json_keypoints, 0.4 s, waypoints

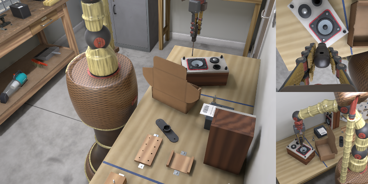R 437 319 292, 0 -1 -100, -23 -97 1, 29. Base. Camera 692 -876 935, -35 66 -66, 91 41 -7
{"arm": {"points": [437.4, 320.0, 411.5, 442.6, 342.9, 291.3, 431.2, 295.2, 291.8]}, "base": [0.0, 0.0, 0.000]}

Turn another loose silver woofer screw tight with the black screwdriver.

{"arm": {"points": [449.7, 326.1, 416.9, 438.5, 341.6, 296.7, 461.0, 307.7, 297.1]}, "base": [0.0, -0.1, 0.000]}
